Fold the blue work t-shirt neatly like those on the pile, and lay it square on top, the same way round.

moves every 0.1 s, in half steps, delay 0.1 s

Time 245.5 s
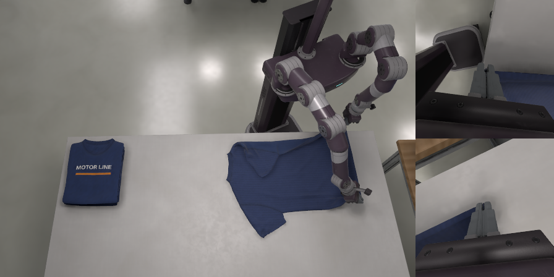C565 R681912364564574481474498403003e622818415 L677913469500600500503500400006e679787463

R512534509 L512532496
R510522510 L510522493
R511512512500498500500 L507510490
R509502518500494500500 L505502484
R506492528500492500500 L503496478
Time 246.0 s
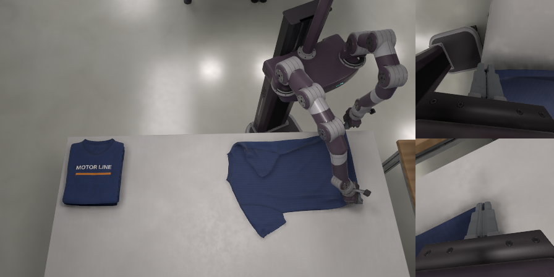C565 R684919366564574482475498403003e623824417 L680919467500600500503500400006e681792461

R502488536502490499500 L503490470
R500484544502490499500 L504488465
R500486550502490499500e510466500 L504490462e499494498
R498488551503488500500 L503492460
R498494548503488500500 L503494460
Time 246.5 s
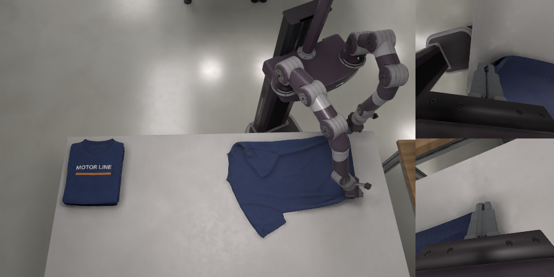C565 R685916375566574487482498402003e625818417 L681918459500600500503500400006e681791461

R500498547502488499500 L503498463
R499502546502488499500 L501502464
R499504546502488499500 L501506467
R500506544503488500500 L501508464
R499508543503488500500 L501508467
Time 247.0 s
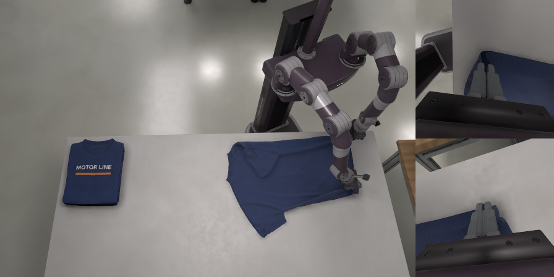C565 R685917388567574495494500400003e627814419 L682918448500600500503500400006e680792458

R497512540500490500500 L502510469
R497514537500492500500 L502512469
R499516536 L501516472
R499520536500496500500 L501518472499500498500
R499520533500496500500 L501518477
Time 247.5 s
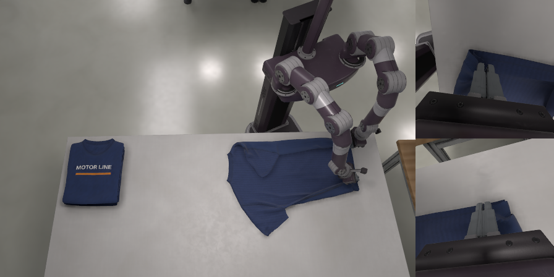C565 R685920396567574500500500400003e628815420 L682921440500600500503500400006e680796456

R499518526 L500516480
R499514518500498500500 L499512486
R499510513500498500500 L500508493
hold
R498500504 L500500500
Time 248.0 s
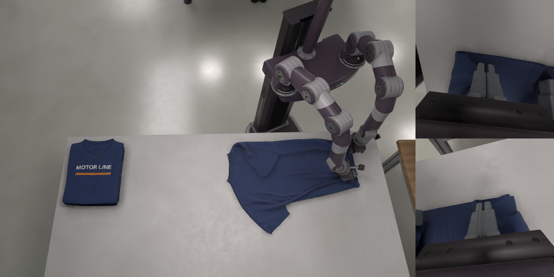C565 R685925402567574502502500400003e630818422 L682926435500600500503500400006e680801454

hold
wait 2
R501500502
L501500502
R504500502 L502502503
R507502500 L505504504
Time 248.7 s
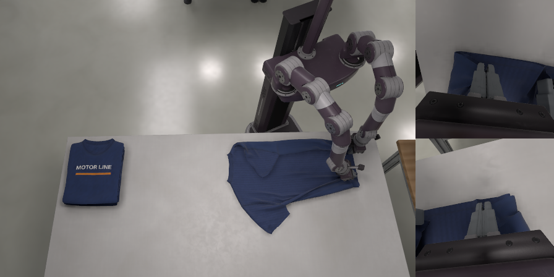C565 R685926402567574502502500400003e630819422 L683926435500600499503499400006e680801453

R510504500 L509506506
R510504500 L511506504
R510504500 L510506503
R507504500 L507504502
R504502499500498500500 L505502504501500502500
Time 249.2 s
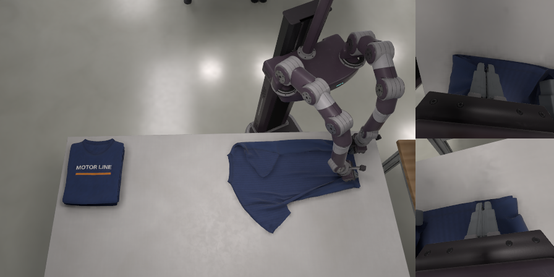C565 R687927402567574502503500400003e631821422 L685928435500600499503499400006e682803453

R503500500 L502502503
hold
hold
hold
R500498503500500500510 L500498503500500500510
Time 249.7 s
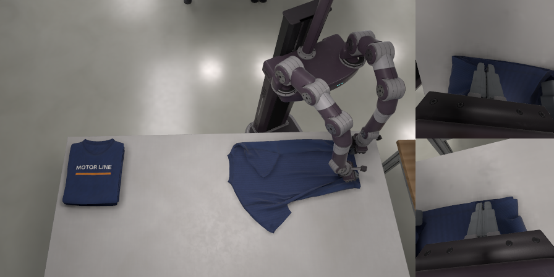C565 R688927401567574503503500400003e631822422 L685928436500600500503500400006e683804453

R500498503500500500508 L500496503500500500506
hold
hold
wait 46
R498496501499500498512 L500498500499500498511
L500496500
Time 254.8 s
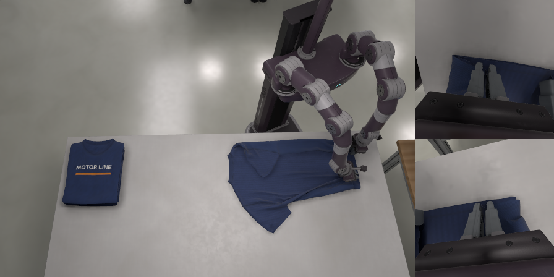C565 R688927401567574503503500400011e631822422 L685928436500600500503500400012e683803453

R500496503
hold
hold
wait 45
R498498501500500500505 L500498503500500500506
R498496501
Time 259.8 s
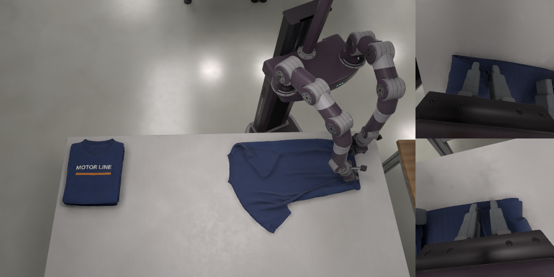C565 R688927401567574502503500400023e631821422 L686928436500600500503500400023e683803453

L498496501
hold
hold
R500496503
R500492503 L500494503
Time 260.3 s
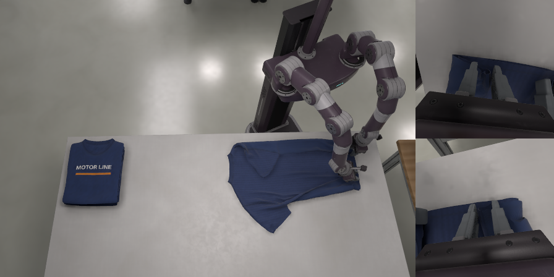C565 R688927401567574502503500400028e631821422 L685928436500600500503500400029e682803453

R498488501 L500488503
R497478502500500500503 L498476501500500500503
R492464503 L498464501
R488450501498500501500 L500452503
R483442500498498504503 L500442503500498500500
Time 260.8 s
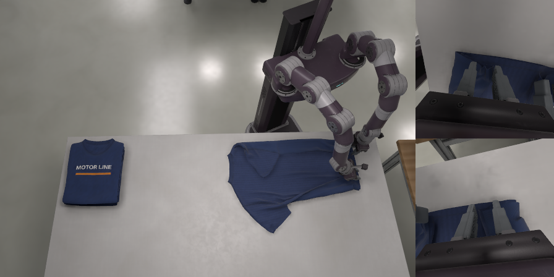C565 R687921401567574502503500400031e631816422 L685922436500600500503500400032e682799454

R479440498495496506505 L498438501500494500504
R474442495492492509500 L496440501500490500500
R467446492488490511500 L494444502500488500500
R463448490488490514500 L492446503503486500500
R456448488488490514504 L490446503503486500504
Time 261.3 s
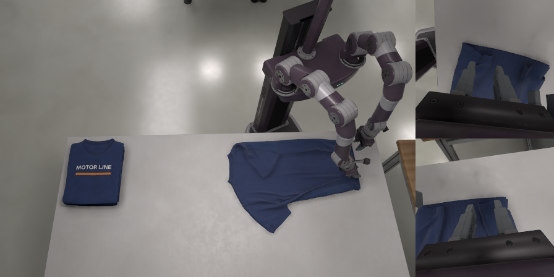C565 R679905399561580499509492401036e627796423 L685905436500600500512500401036e681782460

R451450484488490514500 L487448502500486500500
R445452483487490512500 L485450503500486500500
R440454482487490512500 L484452505500486500500
R436458480488490514504 L482456503500488500504
R431462477488490514500 L481458504501488502500
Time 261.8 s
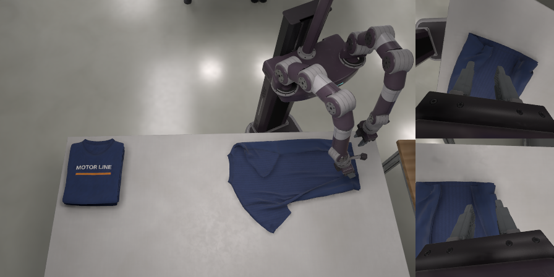C565 R666894395553585494518482403044e620784424 L681893436500600499523499403044e678773465

R427466475486490515500 L478462504501486502500
R421468474486490515500 L476466505502486499500
R425474476489492513503 L478470504500488500503
R433482480491494512500 L481476504500490500500
R449488485492496509500 L485484503500494500500
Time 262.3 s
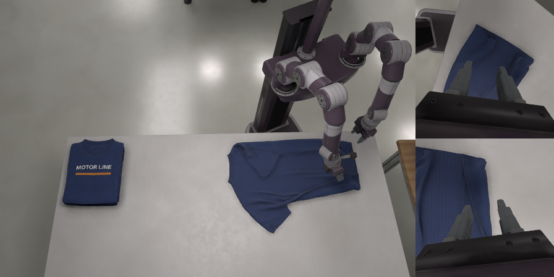C565 R647886388543589488528475407047e610774425 L676884437500600500535500406047e674766470

R467492489495496506500 L490492503500496500500
R484494495 L495496504
R493498500
hold
hold
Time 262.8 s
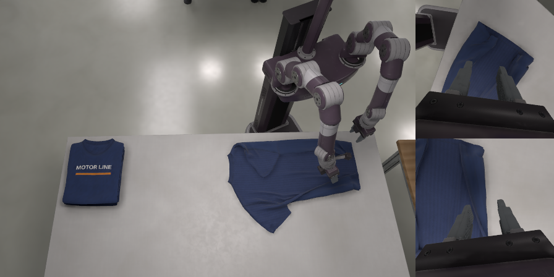C565 R641885386540591487531473409047e605772424 L674883437501600500537500407047e672765471

hold
B502499496
B509496485
L500498500 B518490469
B526485453
B533481441
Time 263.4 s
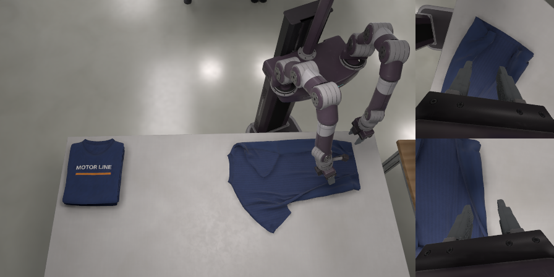C565 R632884380539591484525472407047e597772419 L669883430500600499531499405047e668765459

B537479433
B539477429
B538477431
B534480437
B528483447
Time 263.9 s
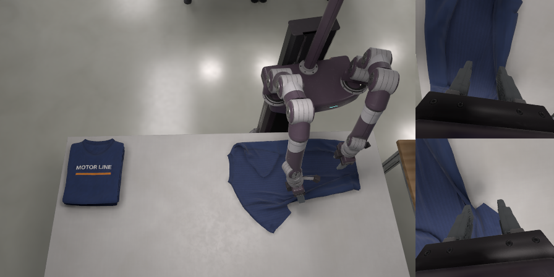C565 R598885359535591476504473404047e575772407 L644883400500600500509500400047e652765433

B521488460
B513493477
hold
hold
hold
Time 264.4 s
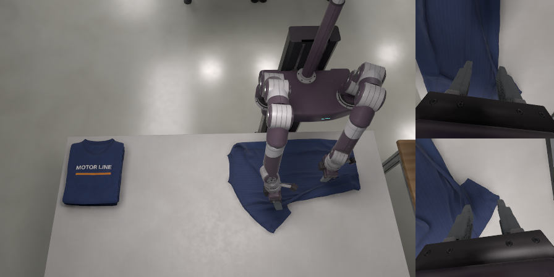C565 R577885353532590472492473404047e561772403 L628883387501600500497500400047e640764419

hold
hold
hold
hold
hold
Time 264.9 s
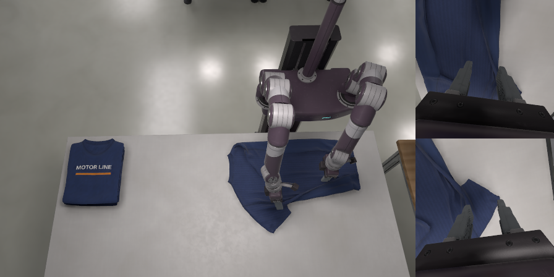C565 R578885353532591472492473404047e561772403 L628883387500600500497500400047e641765419

hold
hold
R500502497501500502500
R498508491502500503500
R498516484502498506500
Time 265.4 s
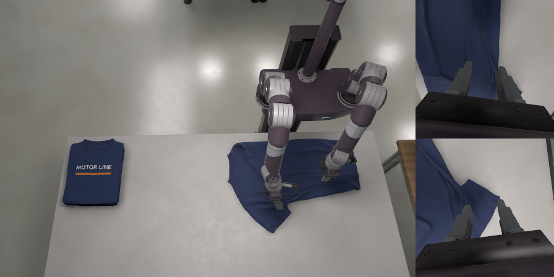C565 R578885353531591472493473404047e561773402 L629883388500600500497500400047e641765419

R497522475504498509500
R495532466507498512500
R495542459508498514500
R495548459507498517500
R494548462507498517500
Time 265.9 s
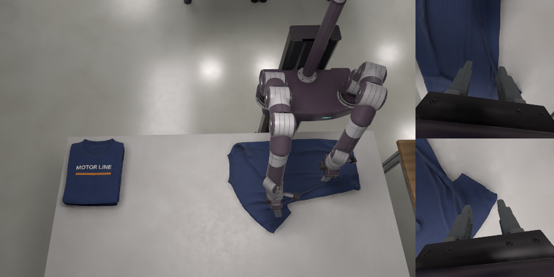C565 R576893345524595478496479402047e563781396 L629883387500600499497499400047e641765419

R496548468509498516500
R496550471509498516500
R497552475507498517500
R496552478507498517500
R498554484508498514500
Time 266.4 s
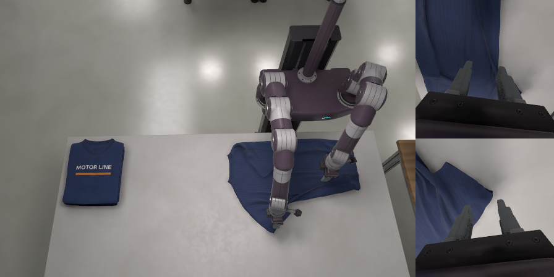C565 R575908336508599488501488401047e568802388 L629883387500600499497499400047e641765419

R499556486507498510500
R499558488505500506500
R500556490505500504500
R501550494504500502500
R500540497
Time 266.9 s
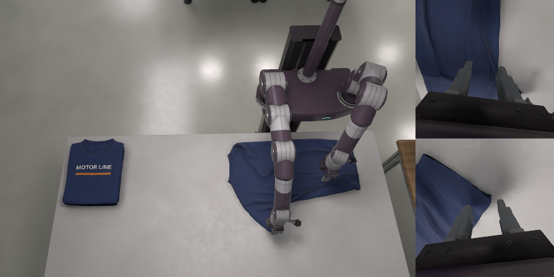C565 R574923332501600496503496400047e570822387 L629883387500600499497499400047e641765419

R502526499500500500500
R501514502
R501506502500500500500
hold
R501498502
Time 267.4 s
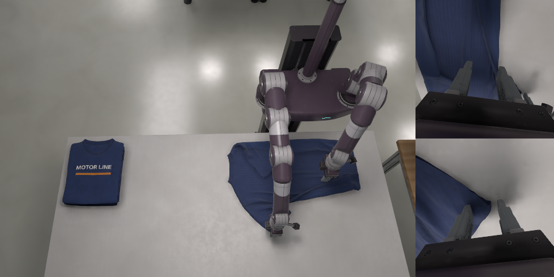C565 R574929331500600497503497400047e570829388 L629883387500600500497500400047e641765419

hold
hold
R501500502
R501504502
R500504503
R500504503
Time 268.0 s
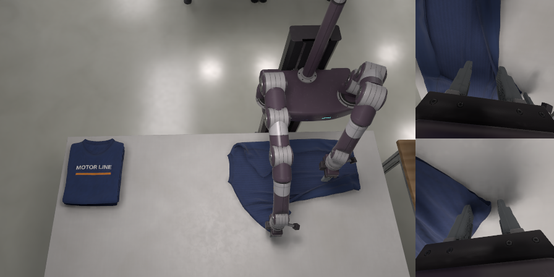C565 R574930331500600496503496400047e570830388 L629883387500600500497500400047e641765419

R500504503
R502506503
R502504503
R500496503
R500498503
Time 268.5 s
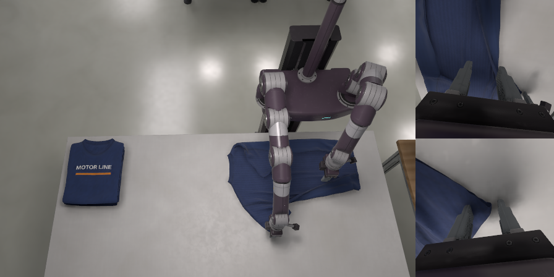C565 R574931331500600496503496400047e570831388 L629883388500600500497500400047e641765419

hold
hold
hold
hold
R501498502500500500494
hold
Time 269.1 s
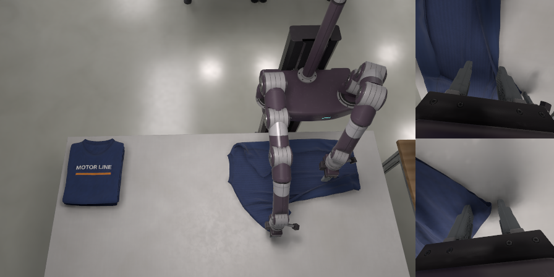C565 R574931331500600497503497400045e570831388 L629883387500600500497500400047e641765419

R501498504
R501498504498500501495
hold
hold
R500498503500500500496
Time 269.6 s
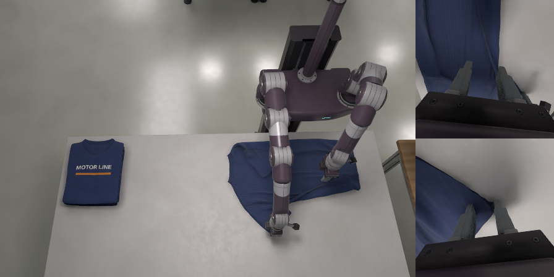C565 R574931331500600496503496400036e570831388 L629883387500600500497500400047e641765419

hold
R501498504
R501498504500500500495
hold
hold
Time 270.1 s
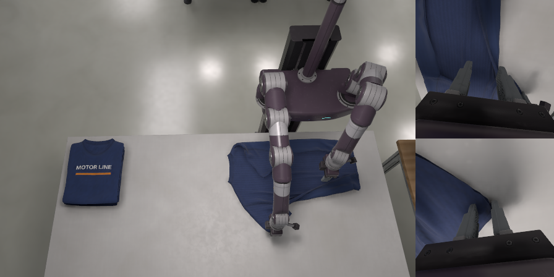C565 R574931332500600497503497400027e570830388 L629883387500600500497500400047e641765419

R500498503500500500496
hold
R501496504
R501496504500500500495
hold
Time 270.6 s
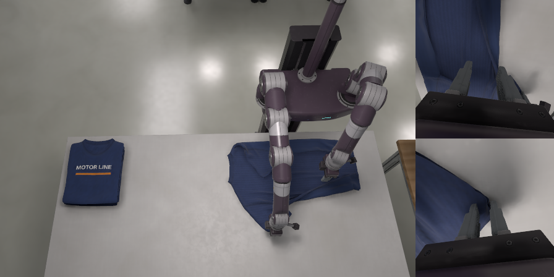C565 R574931332500600497503497400018e570830388 L629883387500600500497500400047e641765419

hold
R501498504
R501498504500500500496
hold
hold
